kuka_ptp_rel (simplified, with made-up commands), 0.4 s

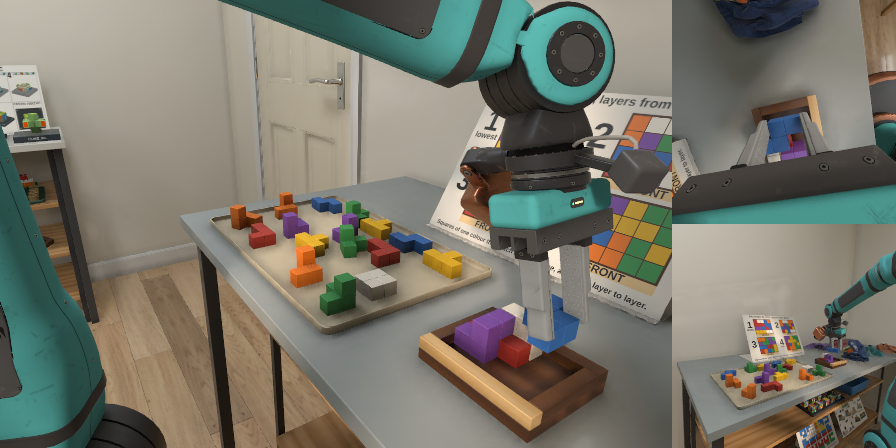R joints 43 -12 121 -15 64 -112, 380 -369 95, -7 -25 -97, -96 27 0, 43. Camera -19 -463 321, 68 64 -35, 68 -73 0

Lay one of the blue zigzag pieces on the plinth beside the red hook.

PTP_REL {A1 0.12, A2 0.07, A3 0.20, A4 -0.02, A5 -0.29, A6 -0.05}
GRIP(32.8)
